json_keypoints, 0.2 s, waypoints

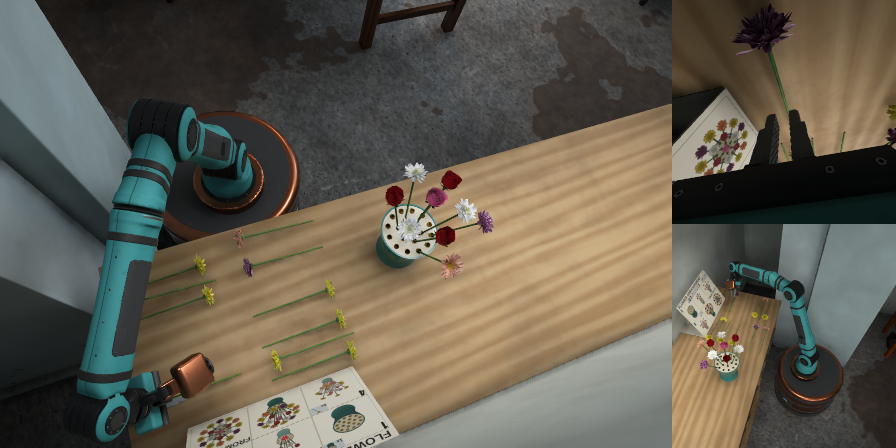R 708 -388 879, 8 43 -90, -98 18 0, 14. Base. Camera 832 -184 1968, -26 28 -92, 51 85 11
{"arm": {"points": [699.2, -439.3, 987.4, 725.1, -391.2, 879.3, 691.7, -385.2, 879.3]}, "base": [0.0, 0.0, 0.000]}

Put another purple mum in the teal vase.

{"arm": {"points": [698.9, -438.6, 981.4, 724.9, -390.7, 873.1, 691.5, -384.6, 873.1]}, "base": [0.1, -0.5, 0.000]}
